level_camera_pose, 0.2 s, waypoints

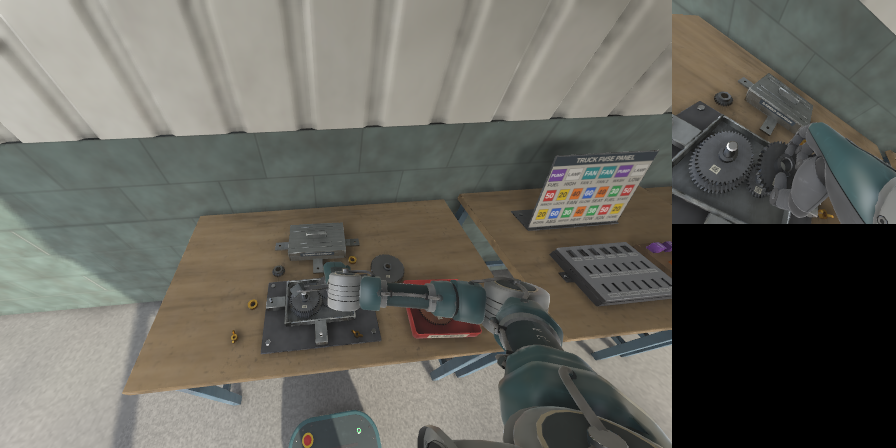R -20 639 329, -8 100 2, -8 -2 100, 14, tips 17 28 107, 17 68 108, 6 45 63, -10 43 56, -22 42 51. Base. Head -8 47. Camera 1569, 0 73 68, 100 0 0
R495660332492600502492498600014t500500500i500500500m500500500r500500500l500500500 B500500500 E500500

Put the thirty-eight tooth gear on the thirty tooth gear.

R495661333492600502492498600000t503524487i505477486l501499501
